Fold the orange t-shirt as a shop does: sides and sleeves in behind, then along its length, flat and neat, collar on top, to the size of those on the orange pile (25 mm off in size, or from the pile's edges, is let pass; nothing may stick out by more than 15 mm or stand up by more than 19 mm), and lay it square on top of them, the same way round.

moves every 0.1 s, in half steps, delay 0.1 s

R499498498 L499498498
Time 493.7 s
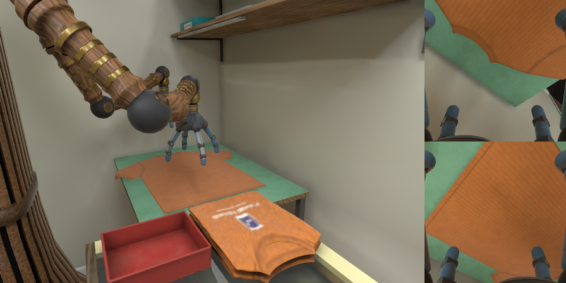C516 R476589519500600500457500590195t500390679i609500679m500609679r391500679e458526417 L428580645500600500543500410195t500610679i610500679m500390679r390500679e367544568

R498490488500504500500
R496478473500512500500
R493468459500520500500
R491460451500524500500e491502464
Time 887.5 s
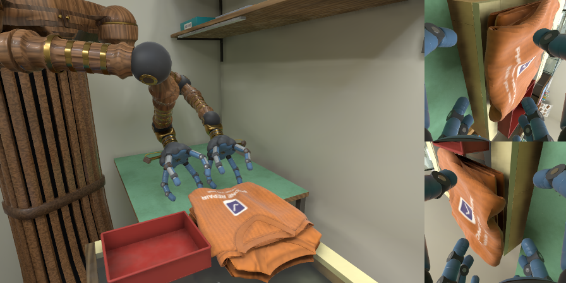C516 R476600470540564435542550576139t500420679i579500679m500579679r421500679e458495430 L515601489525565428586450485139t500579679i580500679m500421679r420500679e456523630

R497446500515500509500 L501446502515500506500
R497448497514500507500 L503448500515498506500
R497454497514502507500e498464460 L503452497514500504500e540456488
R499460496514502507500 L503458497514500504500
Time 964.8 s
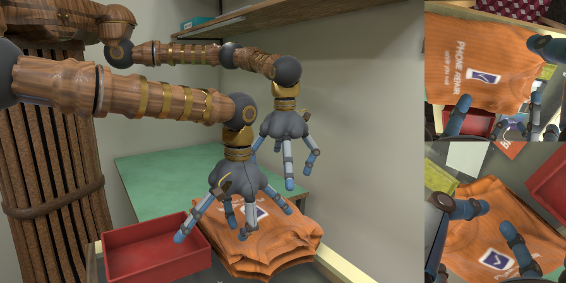C516 R512594389500600501465499594035t500472678i644500659m500527678r354500658e419499347 L548576435500600500599500488119t500569679i646500658m500431679r354500657e517491535

R505508493500504500500 L495498504500496500500
R506508495499506498500 L495500504500494500500
R505508496499506498500 L495500504
R503508495500504500500 L497498505500496497500
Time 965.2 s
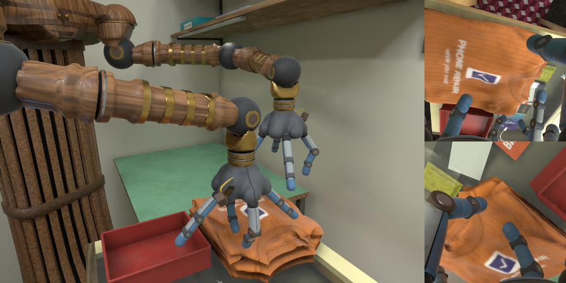C516 R514596388500600500469500595039t500470679i646500658m500529679r354500657e420500348 L548576435500600500600500492119t500569679i646500658m500431679r354500657e517491536

R503508495500504500500 L498498504500494497500
R503508497500504500500 L497498503500496500500
R502508499500504500500 L496500501500496500500
R500508497500504500500 L497500503500496500500
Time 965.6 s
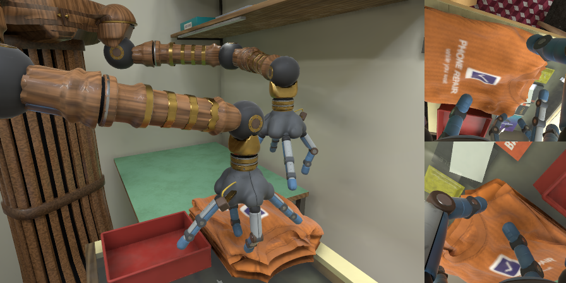C516 R515598387499600501472499596039t500470679i646500658m500529679r354500657e421502349 L548576436501600500600499495119t500569679i646500658m500431679r354500657e517491536

R500508497 L495498504
R500506497499502498500 L495498504500498500500
R500502500 L496498501
hold
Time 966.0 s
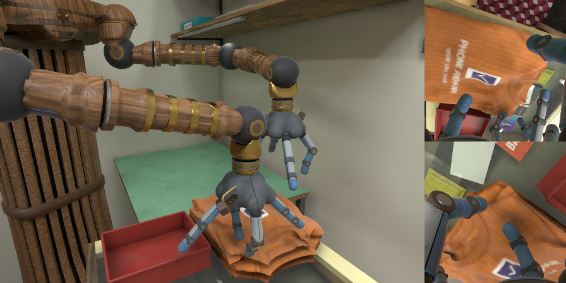C516 R516600386500600500473500596039t500470679i646500658m500529679r354500657e421503350 L548576437501600500600499497119t500569679i646500658m500431679r354500657e517491537

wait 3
L497498500
R497498500 L499498498
hold
hold
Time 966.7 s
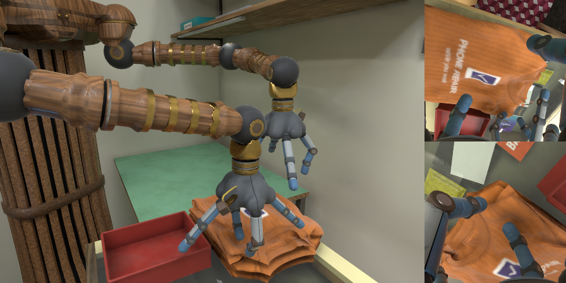C516 R516600386500600500473500596039t500470679i646500658m500529679r354500657e421503350 L548576436501600500600499497119t500569679i646500658m500431679r354500657e517491536

hold
R497504500
R497512500
R498518501e509510511
R498518501e509510511 L497498500
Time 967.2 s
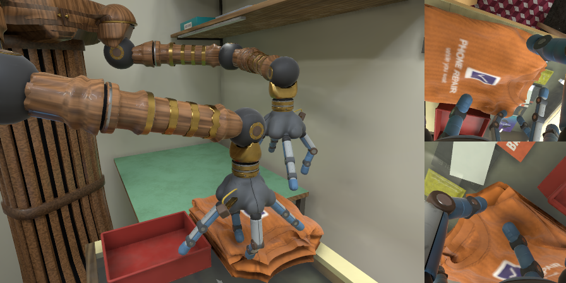C516 R516603386500600500473500596039t500470679i646500658m500529679r354500657e421504350 L548576436501600500600499497119t500569679i646500658m500431679r354500657e517491536

R497518500e509514511
R497520500e505514509
R497518500
R497514500
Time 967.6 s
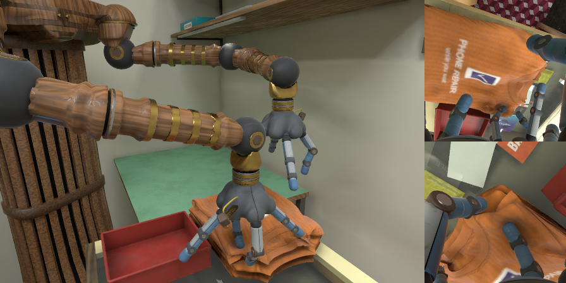C516 R516607386500600500473500596039t500470679i646500658m500529679r354500657e422506351 L548576436501600500600499497119t500569679i646500658m500431679r354500657e517492536

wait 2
R497502500
hold
Rm500502501
R500502497
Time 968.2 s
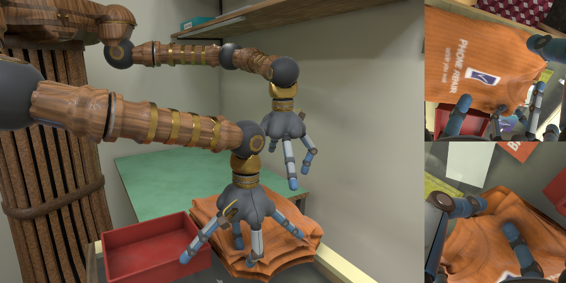C516 R516608387500600500473500596038t500470679i646500658m500528678r354500657e422506351 L548576436501600500600499497119t500569679i646500658m500431679r354500657e517492536

R503502497m499503501
R506502498
R509502498m498502501
R510502497
